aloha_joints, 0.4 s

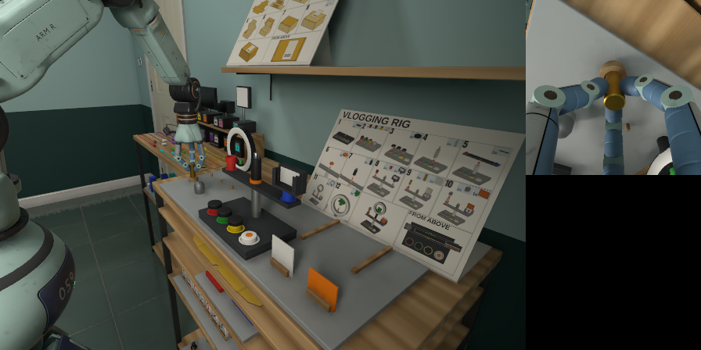R joints -49 40 92 -8 43 36, 339 418 883, 0 0 -100, 94 34 0, 13, tips 0 -14 146, 13 8 146, -13 8 146. Torso joints 279. Base. Camera 281 -512 1195, 30 89 -35, 95 -32 1
[-0.860, 0.698, 1.609, -0.148, 0.752, 0.620, 0.09, 0.000, -0.014, 0.146, 0.013, 0.008, 0.146, -0.013, 0.008, 0.146, 0.279, 0.000, 0.000, 0.000]

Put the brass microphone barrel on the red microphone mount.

[-0.862, 0.631, 1.610, -0.139, 0.818, 0.609, 0.18, 0.000, 0.013, 0.127, -0.021, -0.012, 0.115, 0.021, -0.012, 0.116, 0.279, 0.000, 0.000, 0.000]
